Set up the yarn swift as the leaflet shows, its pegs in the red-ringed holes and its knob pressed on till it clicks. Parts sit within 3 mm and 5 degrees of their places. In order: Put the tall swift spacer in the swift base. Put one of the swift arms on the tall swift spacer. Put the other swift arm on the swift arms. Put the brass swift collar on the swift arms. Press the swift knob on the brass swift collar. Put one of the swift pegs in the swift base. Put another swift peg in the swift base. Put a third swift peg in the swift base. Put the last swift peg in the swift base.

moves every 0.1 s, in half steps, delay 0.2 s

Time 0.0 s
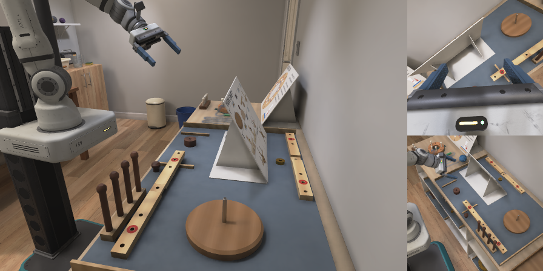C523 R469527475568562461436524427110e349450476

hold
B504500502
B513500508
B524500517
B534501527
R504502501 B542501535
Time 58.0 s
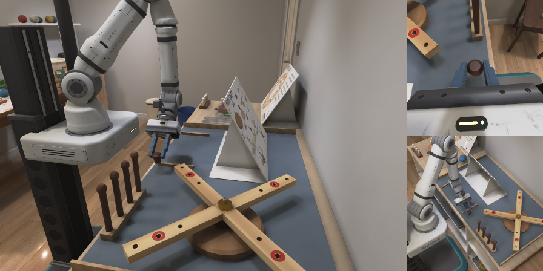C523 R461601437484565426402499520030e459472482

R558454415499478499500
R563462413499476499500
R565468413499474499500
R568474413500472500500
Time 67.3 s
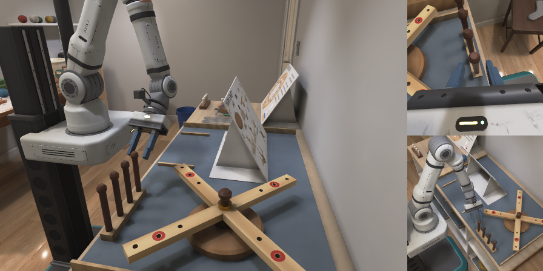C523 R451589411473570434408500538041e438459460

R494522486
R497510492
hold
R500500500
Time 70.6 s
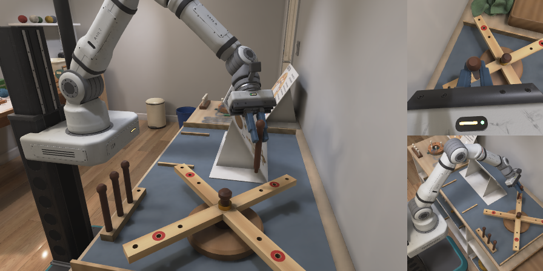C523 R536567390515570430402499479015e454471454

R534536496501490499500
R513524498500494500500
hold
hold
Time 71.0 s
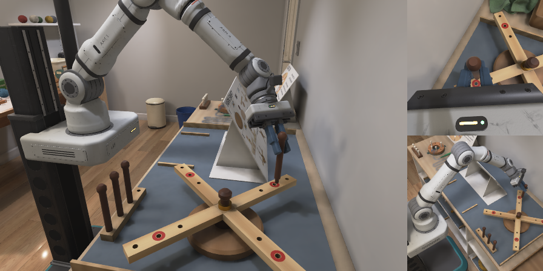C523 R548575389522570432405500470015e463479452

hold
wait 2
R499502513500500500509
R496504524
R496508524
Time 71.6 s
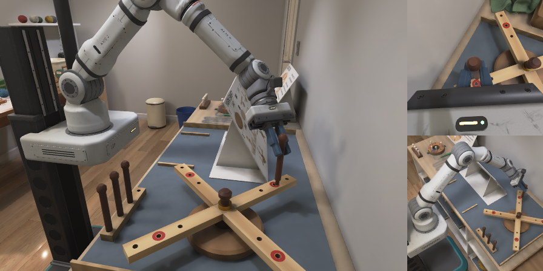C523 R548575389522569432405500469015e463479452

R498514514500500500509
R500516506500500500509
R500516503500500500509
R499514501
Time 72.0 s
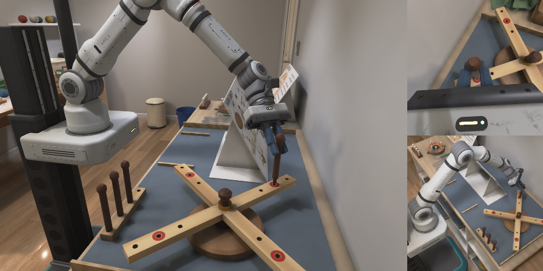C523 R547577393522569431405500469016e464479453

R499512499500500500509
R500512500
R500512500
R500508500
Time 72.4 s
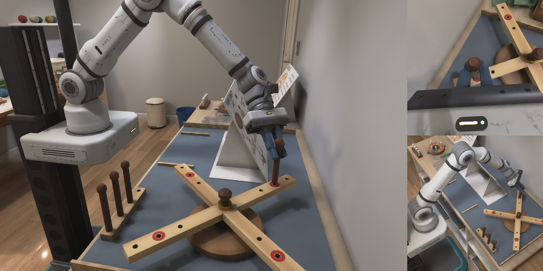C523 R547580393522569431405500469016e465481453

hold
hold
R501500496500500500490
R504500493
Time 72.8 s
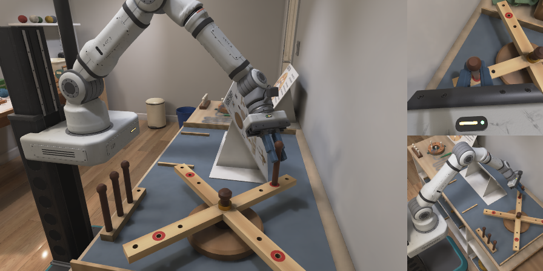C523 R547582393522569431405500469016e466481453

R504500493
R501498496500500500519
R500498500
hold
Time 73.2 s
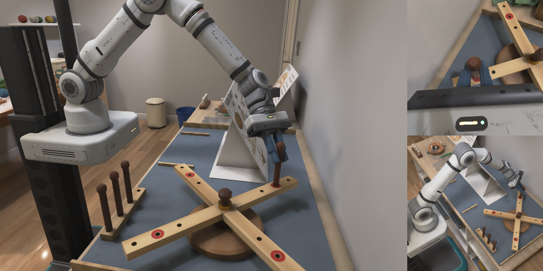C523 R548582392522569432405500469015e466482452

hold
hold
hold
R499498501
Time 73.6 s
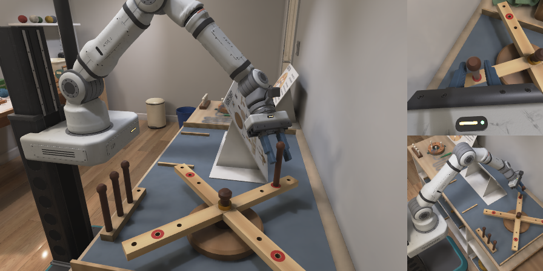C523 R548582392522569432405500469034e466482452

R495484514
R490466531500502500500
R477452550500508500500
R464446559500516500500
R445436547500524500500
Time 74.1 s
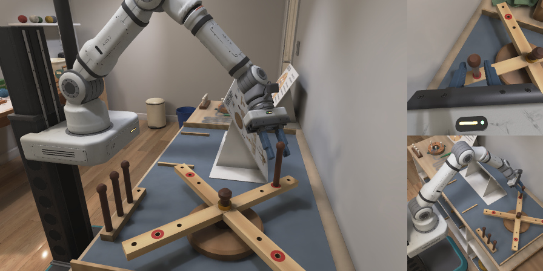C523 R547579395522569431405500469034e464479454

R426430526500530500500
R412434503501532501500
R406442489501532501503
R399454479500530500500
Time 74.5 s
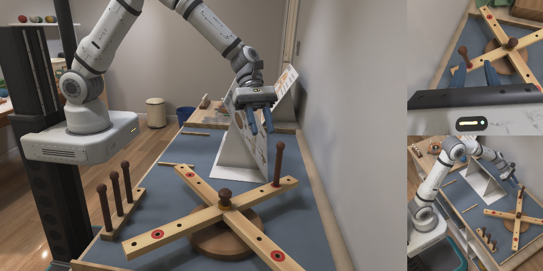C523 R536565405511569429401500485034e456470461

R395464475500528500500
R390478476500526500500
R390492479501524501500
R389506483500522503500
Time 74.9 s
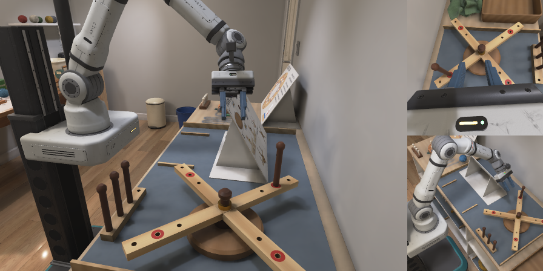C523 R515555401496570428400501506037e443462461

R389516486499520501500
R394526493500518500500
R397536499500516500504
R401546503500514500500
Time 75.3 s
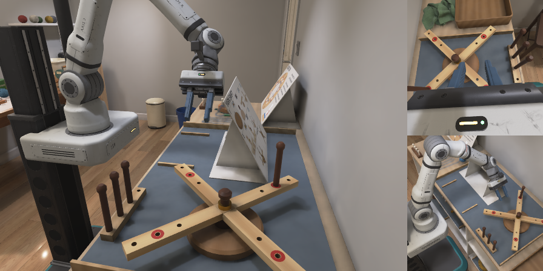C523 R492556398485569430402500522037e432457461

R404552506501514501504
R408558510501514501500
R413562511499512501500
R423564512500508500500
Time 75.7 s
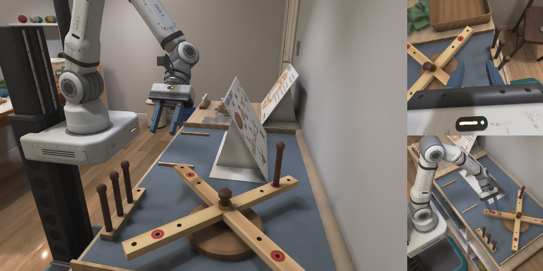C523 R470565398477570432405500532042e426454460

R435560510
R453550506501502501500
R470540499
R486522498
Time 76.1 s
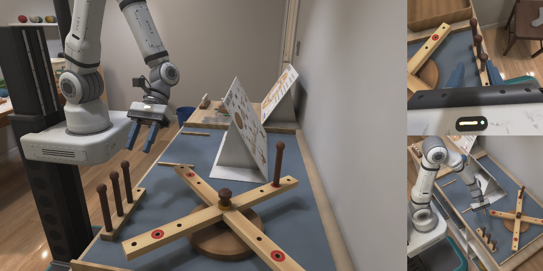C523 R454579400473570433407501538042e429456457

hold
hold
hold
hold
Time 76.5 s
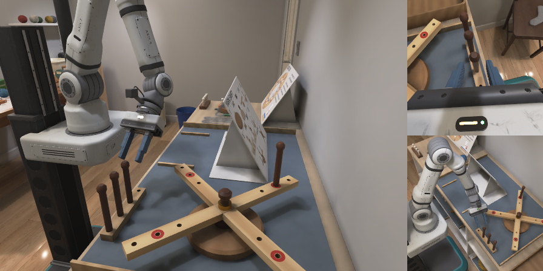C523 R449584400473570434408500538042e432458455

hold
R495516490
R492534479499500499500
R491544472
R489542473
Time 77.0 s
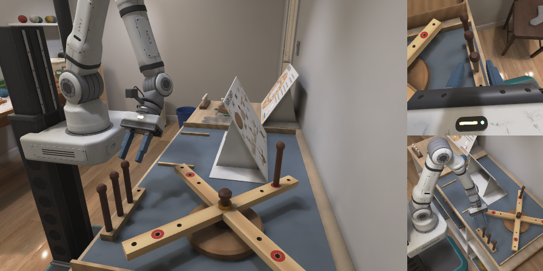C523 R449585399473570434407500538042e433458454

R491532480
R494522486
R496512493
hold
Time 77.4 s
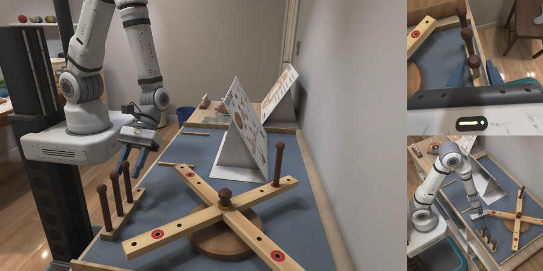C523 R447594394473570433408500538042e440464446

hold
R500498500500500500465
hold
R500500500
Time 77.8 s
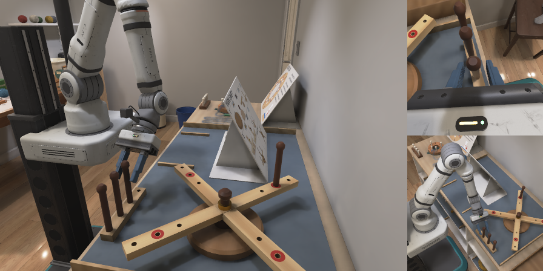C523 R447595393473570433407500538042e442465445

hold
hold
hold
hold
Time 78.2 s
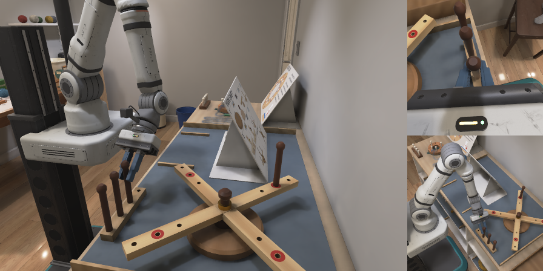C523 R447595393473570433408500538016e442465445

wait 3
R500480500
R501460499
R511444494500496500500
R526438484500492500500
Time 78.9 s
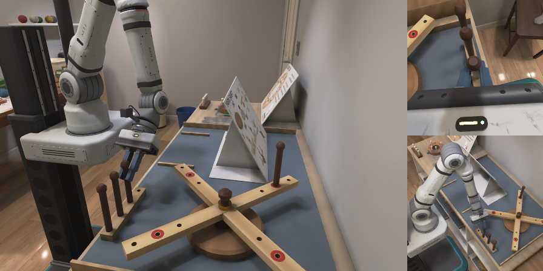C523 R447594393473570433407500538015e440464446

R551440469500486500500
R569446456500482500500
R582456445500480500500
R586466441499480499500
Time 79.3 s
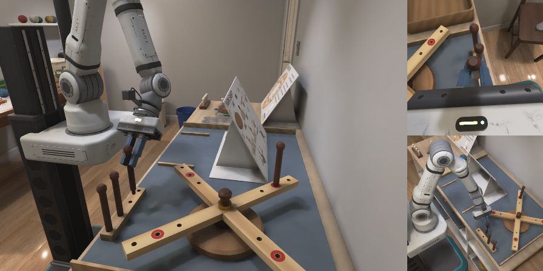C523 R453581390477570432405500533015e430458451

R587476439499480499500
R587484437499480499500
R587488434500482500500
R587492434500482500500
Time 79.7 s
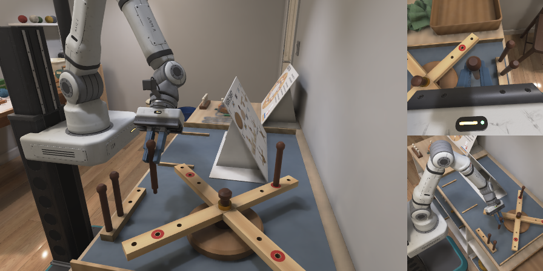C523 R470574377487570429402500519015e431459449

R587494434499482499500
R586496435499484499500
R584496434499484499500
R586496432499484499500
